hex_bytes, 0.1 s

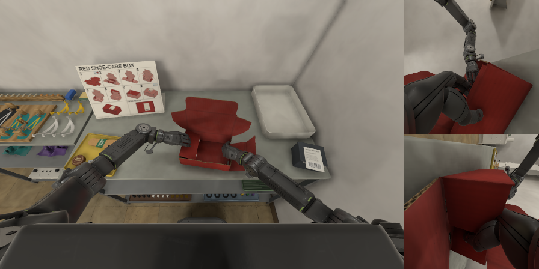R 135 671 366, 9 60 80, -100 1 10, 0, tips 16 35 103, 17 45 106, 3 43 105, -12 40 103, -24 40 92. L -86 639 371, 57 79 24, -81 49 33, 35, tips 12 -17 104, 18 -67 105, 3 -63 105, -10 -62 102, -23 -63 92. Base. Head 0 56. Camera 712, 0 83 56, 100 0 0

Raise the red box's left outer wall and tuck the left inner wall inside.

800800800800800800FFF80080080080080080080080080080080080080080080081B8278557377F7809CB18047F4801800800800800800800800800800800800800800800800800800
